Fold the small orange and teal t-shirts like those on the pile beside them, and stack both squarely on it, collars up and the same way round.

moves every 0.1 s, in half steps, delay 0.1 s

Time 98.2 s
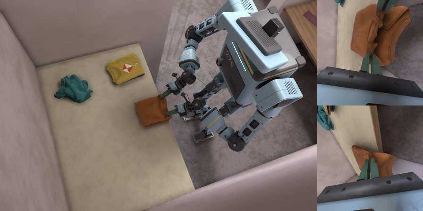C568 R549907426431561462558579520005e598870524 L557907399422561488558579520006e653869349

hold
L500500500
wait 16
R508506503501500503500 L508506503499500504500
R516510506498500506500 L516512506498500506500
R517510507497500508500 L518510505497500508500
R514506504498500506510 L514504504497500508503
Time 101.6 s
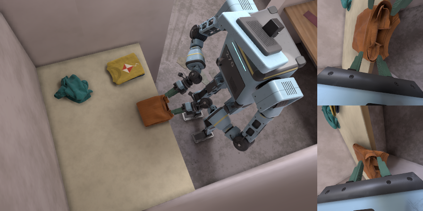C568 R559908430423550459548586516040e608873529 L568907403414550486548586517040e665873351

R547498517e522504517 L546498514497500505500
R546498514499500504500 L545496515497500505500
R528498509 L528500512
R509498504499500502500
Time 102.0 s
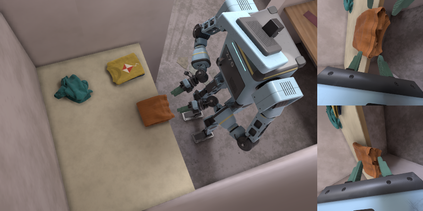C568 R568907433422547459545588515044e612874532 L577907405413547485545588515045e670874351

R500500500 L500500500
hold
hold
hold
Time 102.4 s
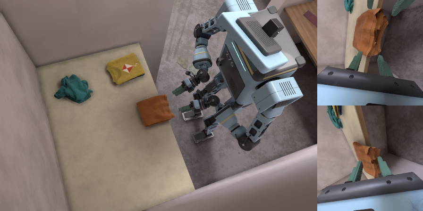C568 R569907433421547459545588515044e613874533 L578907406413546485544588515045e671874351

hold
hold
R492508497499502504511 L491508499499502504510
R484514494499504509522 L485518497499504509521
R483518493501506510500 L483520496499506512500e492496494
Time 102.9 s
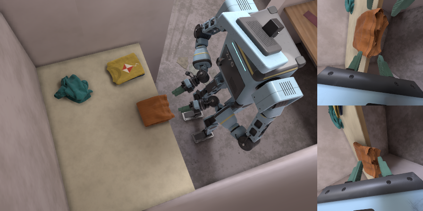C568 R568908433420545460543589514044e613874532 L577908406412544486542589514052e671874351

R484516492501506510533 L485518497501506510518
R484516492501506510500 L485520497499506509500
R484518492498506511528 L485522497498506511511
R483518493498506511500 L483520496498504511500
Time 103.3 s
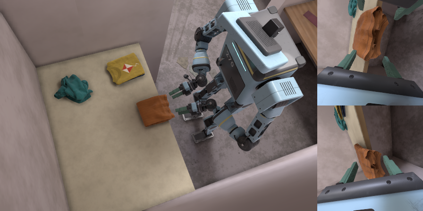C568 R564912431414537464535593512088e614876526 L573913405407536490535593511088e670873351

R484516494501506510511 L482518498499504509511
R484516494501506510500 L484518499499506509500
R484516492501506510511 L485520497499506509510
R483516493501506510500 L485520497501504510500
